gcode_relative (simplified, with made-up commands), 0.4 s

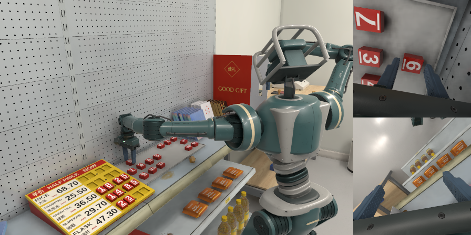R 347 -230 1262, 0 0 -100, 0 100 0, 110. L 477 558 953, 1 0 -100, 88 48 1, 46. Base. Camera -777 798 1561, 89 -35 -30, -38 -92 -4

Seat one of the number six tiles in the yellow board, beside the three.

T2 G91 G1 X0.2 Y0.1 Z-3.7 A0.0 B0.0 C0.0 S42.7
